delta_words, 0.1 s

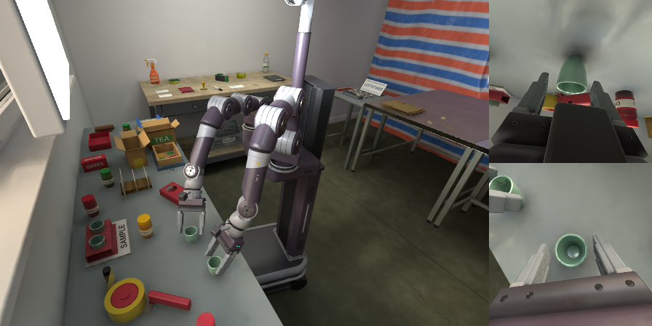R -186 721 662, -2 80 -60, -100 0 3, 70. L -82 721 529, -47 83 -29, 53 0 -85, 70. Base. Camera 775, 1 53 85, 100 -2 0

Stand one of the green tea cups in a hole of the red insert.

R right 0 close 27 L right 0 close 27 B500500500
